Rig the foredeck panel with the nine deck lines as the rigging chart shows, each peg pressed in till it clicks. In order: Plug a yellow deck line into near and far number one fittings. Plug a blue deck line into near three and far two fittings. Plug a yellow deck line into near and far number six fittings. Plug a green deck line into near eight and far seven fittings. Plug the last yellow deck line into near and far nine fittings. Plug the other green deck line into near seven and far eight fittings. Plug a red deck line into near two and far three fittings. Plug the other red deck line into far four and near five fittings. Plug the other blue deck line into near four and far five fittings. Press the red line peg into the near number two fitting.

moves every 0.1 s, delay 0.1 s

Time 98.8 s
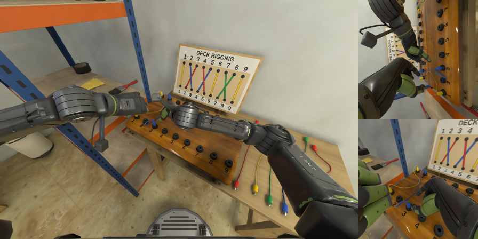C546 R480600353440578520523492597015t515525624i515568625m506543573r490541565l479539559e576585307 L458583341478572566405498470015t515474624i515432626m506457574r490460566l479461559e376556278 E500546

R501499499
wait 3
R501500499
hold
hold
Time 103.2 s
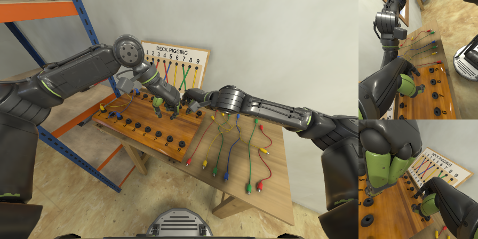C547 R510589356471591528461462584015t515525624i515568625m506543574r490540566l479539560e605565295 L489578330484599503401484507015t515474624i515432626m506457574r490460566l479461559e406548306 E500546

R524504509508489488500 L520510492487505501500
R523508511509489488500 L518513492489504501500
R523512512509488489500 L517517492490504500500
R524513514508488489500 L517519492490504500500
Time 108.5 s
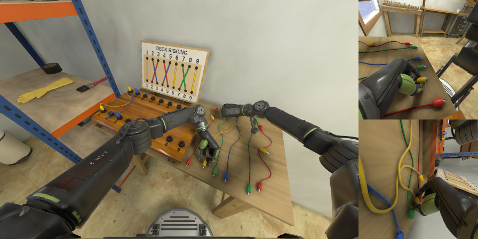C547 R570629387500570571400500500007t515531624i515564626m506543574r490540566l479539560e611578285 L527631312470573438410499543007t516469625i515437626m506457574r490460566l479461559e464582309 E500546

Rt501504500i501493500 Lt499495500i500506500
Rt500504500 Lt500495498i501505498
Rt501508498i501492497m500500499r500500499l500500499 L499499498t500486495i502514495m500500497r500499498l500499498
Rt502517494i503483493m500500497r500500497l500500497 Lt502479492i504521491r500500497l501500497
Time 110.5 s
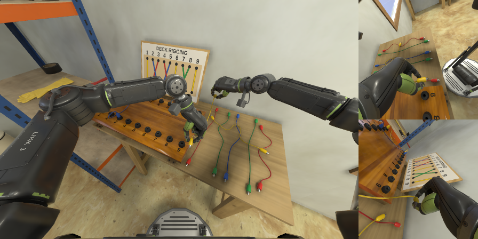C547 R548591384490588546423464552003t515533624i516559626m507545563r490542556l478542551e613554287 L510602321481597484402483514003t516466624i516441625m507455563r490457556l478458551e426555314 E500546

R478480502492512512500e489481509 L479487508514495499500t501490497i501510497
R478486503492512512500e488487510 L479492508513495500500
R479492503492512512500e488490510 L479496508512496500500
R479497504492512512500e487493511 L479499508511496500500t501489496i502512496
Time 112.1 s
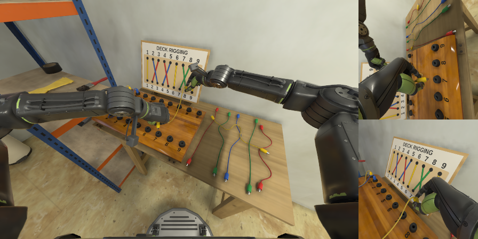C547 R512585392451583526505473596003t515533624i516559626m507545563r490542556l478542551e592550305 L476599340478586546404489476004t516466624i516441626m507455562r490457556l478458551e391548295 E500546

R480513504492512511500e480511510 L480506509511495500500
R480522505492512511500e479517510 L480509509512496500500
R481528506492512512500 L480510509512496500500
R483531504493511511500 L482511507511496500500
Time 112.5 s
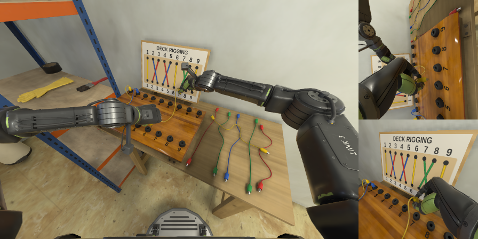C547 R503592395441577525526488596003t515533624i516559626m507545563r490542556l478542551e584555309 L467601345475577559406494468004t516466624i516441626m507455562r490457556l478458551e385553289 E500546

R485527503495509509500 L485509506510496500500
R490520502496506506500 L490507504507497500500
R494513501497504504500 L494504502505498500500
R498506500 L498503501
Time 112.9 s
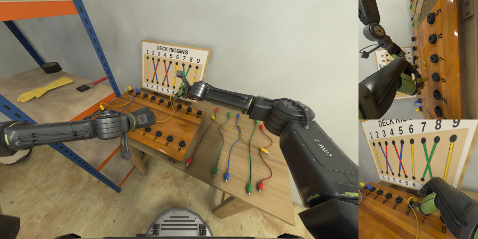C547 R497603397435572527538499593003t515533624i516559626m507545563r490542556l478542551e577565311 L461605348472569567407499462004t516466624i516441626m507455562r490457556l478458551e381559284 E500546

R500504499 L500503500
hold
L501500499
hold
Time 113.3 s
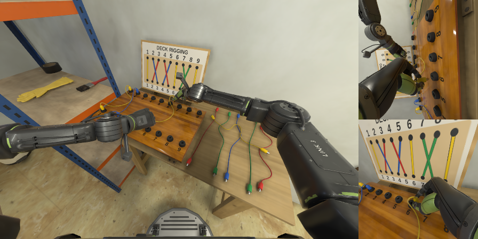C547 R497605398435571527539500592003t515533624i516559626m507545563r490542556l478542551e576567311 L460606348472568568408500462004t516466624i516441626m507455562r490457556l478458551e380560284 E500546

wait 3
R502499499 L502498499
R503499499 L503498499
hold
hold
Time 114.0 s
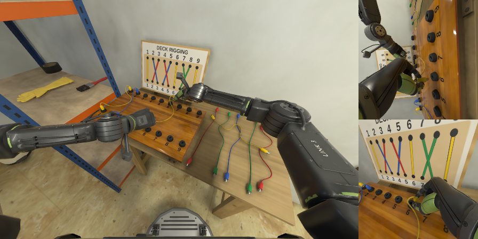C547 R497604398435571527539500592003t515533624i516559626m507545563r490542556l478542551e576566311 L460606348472568568408500462004t516466624i516441626m507455562r490457556l478458551e381560284 E500546

Lt502490497
hold
R498500500 L501500499
R492502503 L501501499500500499500
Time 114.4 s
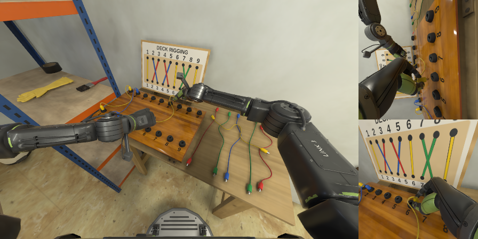C547 R497605398435571527539500592003t515533624i516559626m507545563r490542556l478542551e576567311 L461606348472568568408500462004t517467624i516441626m507455562r490457556l478458551e381560284 E500546

R487504506499500501500e482500504 L501502498500500498500
R485506508e479499504 L500503498501500498500
R487505506e480502504 L501504498501500498500
R493506502 L501505498
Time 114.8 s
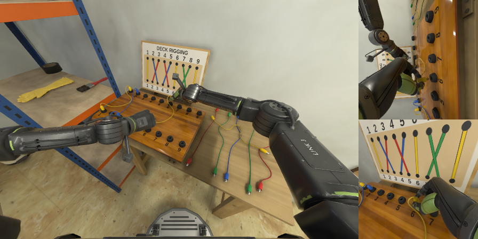C547 R491608401434571526538501592003t515533624i516559626m507545563r490542556l478542551e570567313 L461608348474568568408502462004t517467624i516441626m507455562r490457556l478458551e380562284 E500546

R499505500 L501504499
R501505499 L501504499
R501504498 L501503499
R501504498t502513496r500501500 L501503499
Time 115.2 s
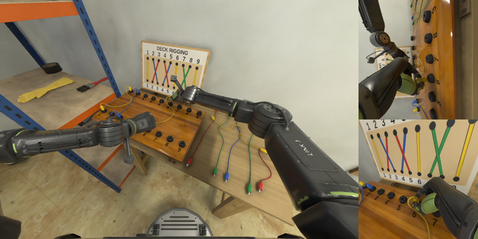C547 R490610402434571527538501592003t515533624i516559626m507545563r490542556l478542551e567569313 L461610348474568568408503462004t516467624i516441626m507455562r490457556l478458551e380563283 E500546

R501504499t502516495i503485495 L501503499
Rt502518494i503483494 Lt503488496i502513495
Rt501520493i503480492 L500502500t503485495i502515494
R500503499t501522492i503478491 Lt504483494i503517493
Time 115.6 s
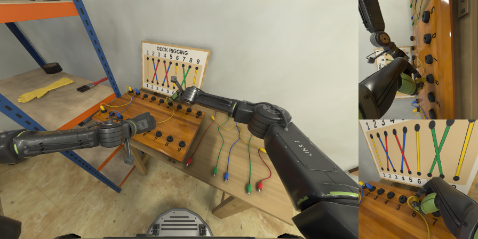C546 R490610402434570527538501592003t516534624i516559626m507545563r490543556l478542551e567570313 L461611348474568568408503462003t516466624i516441625m507455562r490457556l478458551e380564284 E500546

Rt501524490i504476489 Lt504480493i503519492
R500503498499500500500 Lt504478492i504521491
Lt504477491i504522490
R501502499t501523491
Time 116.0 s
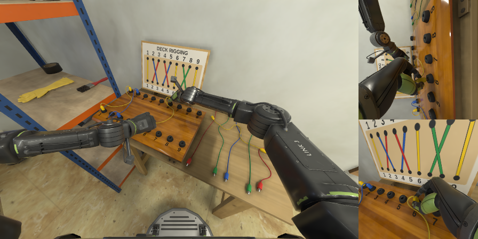C546 R490611402434570526538501592002t516535624i519559626m507545563r490543556l478542551e566570313 L461611349474568568408503462002t516466624i519441625m507455562r490457556l478458551e380564284 E500546

Lt504478492i500524489
hold
Rt502528488i502472487 Lt506474489i502527486
R502502499t502530487i502470485 L499502498t507472488i504528486
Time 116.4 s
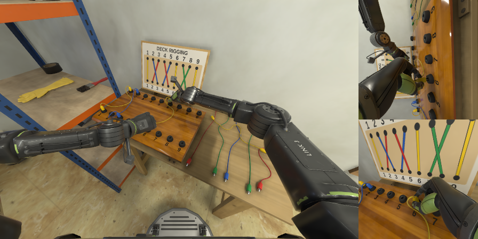C546 R490611402434570526538502592002t516534624i519559626m507545563r490543556l478542551e566570313 L461611349474568568408503462002t515466624i517442625m507455562r490457556l478458551e380564284 E500546

R502503499 L499503498t507471487
R502505498499502500500i504470485 L499504499499500500500
R501507498499504500500t503530487 L499505499
R500508498499507499500 L499506499
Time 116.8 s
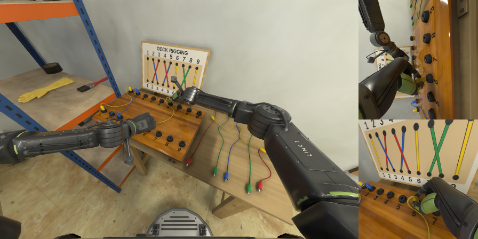C546 R490611402434570527540502592002t516535624i517559626m507545563r490543556l478542551e567570313 L460612348474568568408503462002t516466624i516442625m507455562r490457556l478458551e380564284 E500546

R500509497499510499500 L499506499
R500508497499512500500
R500507498500511500500 L499506500
R500507499499507499500 L499506500
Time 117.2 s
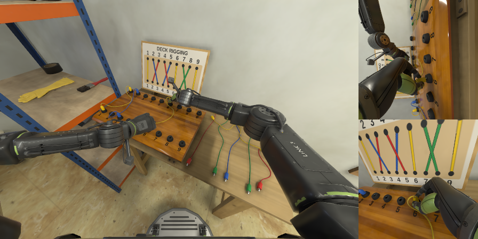C546 R490612402439570537553502585002t517535624i517559626m507545563r490543556l478542551e564572314 L460612349474568569408503462002t516465624i516442625m507455562r490457556l478458551e380565284 E500546

hold
R501507499
hold
R501508499499499499500t503534483i506465481 L499504499t507467484i507532483
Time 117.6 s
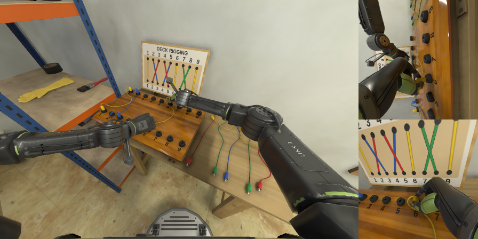C546 R490612402440570539556502583002t517535624i517559626m507545563r490543556l478542551e563572314 L460612349474568569408504462002t516465624i516442625m507455562r490457556l478458551e380565284 E500546

R501510499499495499500t503536481i506464479e504500499 L500501498t507465482i507534481
R500512499499491499500i507463479e504500500 L502499498498499501500t505476490i505523489
R500513498499488499500 L502499498t501494498i501506498
R500513497498486499500 L502499499499497500500t499502500i500498500
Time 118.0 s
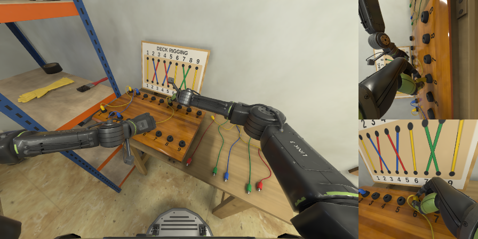C546 R490612402437570534548501588001t519536624i516560626m507545563r490543556l478542551e564571314 L460612348473569567408502461003t517466624i516442625m507455562r490457556l478458551e380564284 E500546

R499514497498485499500 L502499500500492500500t499503500i499496500
R498515496498485499500 L502498502500489500500t500505500i500495500m500500501r500500501l500500501
R498515496498485499500 L501498504500488500500t500505500i500495500m500501505r500501504l500502504e512501515
R497515495498486499500 L500498504500489501500t500503500i500497500m500501504l500501503
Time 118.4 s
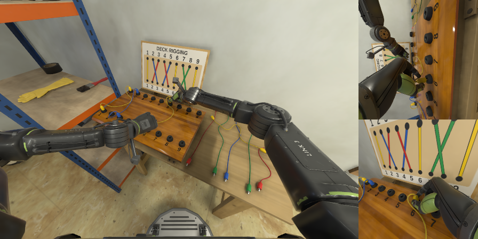C546 R490612402432570520529501596000t521538623i516561626m507545563r490543556l478542551e567570313 L460612348466570563413502451010t516470624i515437625m507455563r490457556l478458551e383566287 E500546

R497514495 L500498502501494501500m500501507r500502506l501502505
R497514494498497499500 Lr500500504l501500503
Lm500499504r500500504l500499503
Lm500500502r500500502l500500502
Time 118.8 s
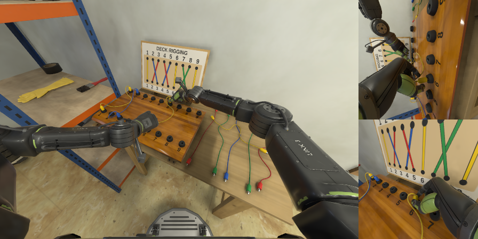C546 R490612402430570514520500598000t521538623i515561626m507545563r490543556l478542551e567569313 L460611349461569561417502444012t515473624i515434625m507457571r490459563l478460557e386566291 E500546

L500500500m499500502r500500502
Lm499500502
R497508494497499498500 L500500499m500500502r500501501l501500501
R498501494496498498500 L500501498t500498500r500501501l501501501
R498499495497498498500 Lt500496500i500503500m500500501
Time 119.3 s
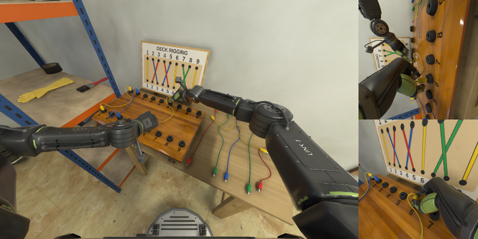C546 R491612402431571513520501598000t520538623i515561626m507545563r490543556l478542551e567569313 L460612349461569561417502444012t515473624i515434625m506457573r490459565l478460559e386566290 E500546

hold
L500498497t500496500i500504500
Rt502534482 Lt499497500i500504500
Lt499496500i500504500
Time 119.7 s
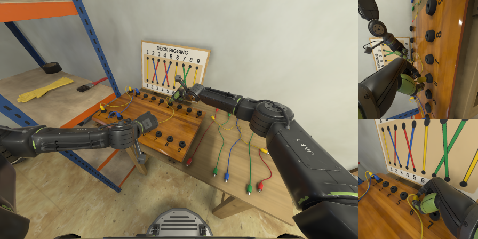C547 R491611401431572512519502598000t519537623i515561626m507545563r490543556l478542551e567568313 L460612348461569561417502444006t516468624i516438625m506457574r490460566l479461559e386566290 E500546

Li500504500
Lt501491497i501509497
Lt503477491i504522490m500500497r500500497l500499498
Lt505465483i507533482l501500497
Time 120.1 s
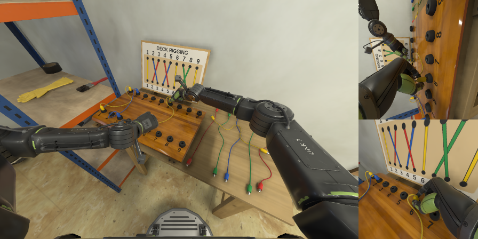C547 R491611401431572512519502598000t519537623i515561626m507545563r490543556l478542551e567568313 L460612348461569561417502444003t515466624i516440625m506457574r490460566l479461559e386566290 E500546

Lt505465482i507533481m500500497r500500497l501500497
Lt504469485i506530485m500500497r500500497l501499498
Lt502477491i504523490m500500497l501499498
Lt502485495i503515494m500500497r500500497l500500498
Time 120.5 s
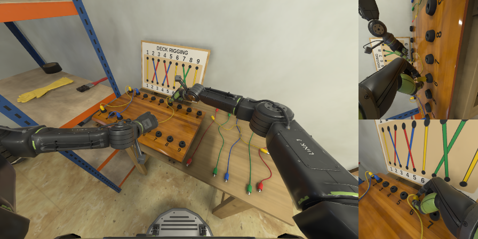C547 R491611401431572512519502598000t519537623i515561626m507545563r490543556l478542551e567568313 L460612348461569561417502444001t515464623i516441625m506456570r490460562l479460556e386566290 E500546

Rt504534482 Li502516494m500500497l500500498
Lt502484494i501518493m500500497r500499497l500500498
L500500499t502485495i502517494m500500497r500499497l500499498
Li503516494m500500497l500499498
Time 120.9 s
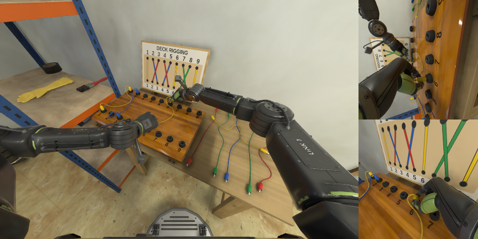C547 R490611401431572512519502598000t519537623i515561626m507545563r490543556l478542551e567568313 L460612348461569561417502444002t515465624i516441625m506456566r490460559l479460553e386566290 E500546

R499501495 L499500500r500499498
R499500496500499501500t503531484i507465482 L497501501t503481493i503519492m500499498l500499499
R499499496t501515494i503483494 L497502500t504477491i504522490r500498499
Rt500499500i500501500 L497503499t504474489i505526488
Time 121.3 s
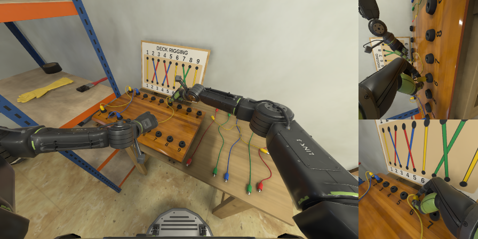C547 R490611401431571512519502598001t519537623i515561626m507545563r490543556l478542551e567568313 L460612349461569561417502444002t515465624i516441625m506455563r490459556l478459551e385566289 E500546

Rt500498500i499502500 L497503498500502500500t505470486i506529485
R499498498t500496500i499503500 L497504498500506500500t505467484i507532483
R499498500t499493500i500504499m500500502r500499502l500499501 L497505498500511500500t505466482i507534481
R499496501t498493501m500499507r500500504l501498505 L496505498499513500500
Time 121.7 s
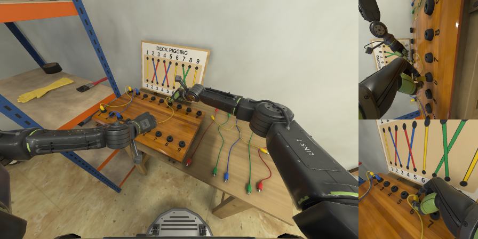C547 R490611401431571511518502598006t519534623i515565626m507545563r490543556l478542551e567568313 L459612349465568564414503450001t515464623i516441625m506455563r490457556l478458551e383566287 E500546

Rt497495501i500501500m500500506r500499503l500499503 L496505498499514500500t505467483
Ri500499500m500500503r500498506l501498505 L496505498499515500500
Rm500499504l500499504 L496505498499515500500
Rt499500500m499499505r500500503 L496506498499515501500
